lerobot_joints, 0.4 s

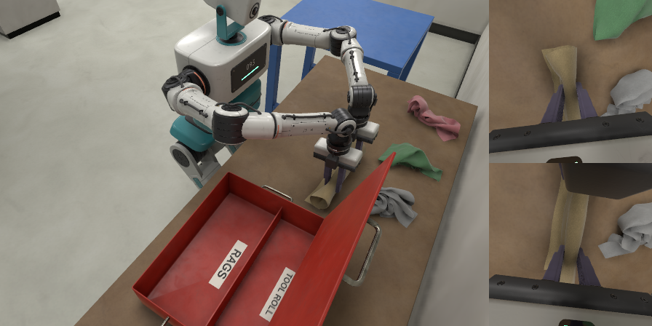R joints 111 22 -113 78 106 -75 -39, 564 -120 46, 13 0 -99, 99 2 13, 27. L joints 100 7 -96 67 94 -86 -29, 562 13 47, 13 1 -99, 99 2 13, 25. Torso joints 286. Base. Camera 704 -803 904, -38 53 -76, 81 59 1
{"right_j1.pos": 110.6, "right_j2.pos": 21.8, "right_j3.pos": -112.9, "right_j4.pos": 78.4, "right_j5.pos": 106.3, "right_j6.pos": -75.2, "right_j7.pos": -39.1, "right_grip.pos": 21, "left_j1.pos": 100.2, "left_j2.pos": 6.9, "left_j3.pos": -96.4, "left_j4.pos": 66.6, "left_j5.pos": 94.5, "left_j6.pos": -85.7, "left_j7.pos": -29.4, "left_grip.pos": 20, "t1.pos": 286.3, "forward.pos": 0.0, "left.pos": 0.0, "turn_left.pos": 0.0}

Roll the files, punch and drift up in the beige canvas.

{"right_j1.pos": 110.7, "right_j2.pos": 22.5, "right_j3.pos": -113.5, "right_j4.pos": 80.8, "right_j5.pos": 103.6, "right_j6.pos": -72.5, "right_j7.pos": -37.0, "right_grip.pos": 16, "left_j1.pos": 99.9, "left_j2.pos": 7.5, "left_j3.pos": -97.1, "left_j4.pos": 68.6, "left_j5.pos": 92.1, "left_j6.pos": -83.6, "left_j7.pos": -27.8, "left_grip.pos": 16, "t1.pos": 286.3, "forward.pos": -0.1, "left.pos": 0.0, "turn_left.pos": 0.0}
